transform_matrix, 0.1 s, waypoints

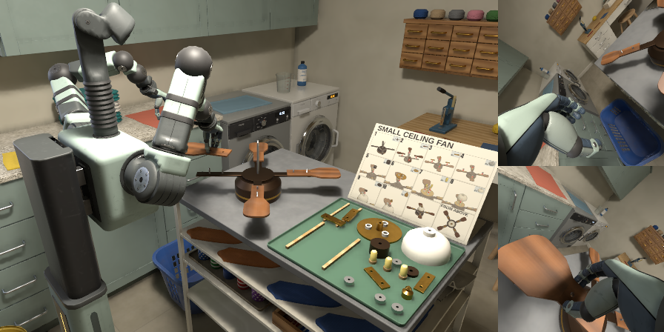R 454 82 206, -2 7 -100, 92 40 1, 33, tips 12 16 104, 20 61 105, 5 61 105, -8 36 47. L 426 331 282, 0 0 -100, -99 -17 0, 48, tips 13 -9 104, 17 -70 106, 4 -70 105, -10 -71 103. Base. Camera -314 -928 712, 62 66 -42, 72 -69 -1
right matrix: -0.400 0.916 -0.025 0.454 0.913 0.401 0.072 0.082 0.076 0.006 -0.997 0.206; gripper: 0.033; thumb: 0.012 0.016 0.104; index: 0.020 0.061 0.105; middle: 0.005 0.061 0.105; ring: -0.008 0.036 0.047
left matrix: 0.167 -0.986 0.004 0.426 -0.986 -0.167 -0.002 0.331 0.002 -0.003 -1.000 0.282; gripper: 0.048; thumb: 0.013 -0.009 0.104; index: 0.017 -0.070 0.106; middle: 0.004 -0.070 0.105; ring: -0.010 -0.071 0.103
base: 0.000 0.000 0.000

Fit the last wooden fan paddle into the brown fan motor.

right matrix: -0.609 0.792 -0.044 0.454 0.790 0.610 0.064 0.108 0.078 0.005 -0.997 0.201; gripper: 0.018; thumb: 0.016 0.039 0.098; index: 0.019 0.051 0.103; middle: 0.005 0.051 0.102
left matrix: 0.177 -0.984 0.004 0.425 -0.984 -0.177 -0.006 0.331 0.006 -0.003 -1.000 0.283; thumb: 0.013 -0.008 0.104; index: 0.018 -0.070 0.105; middle: 0.003 -0.070 0.106
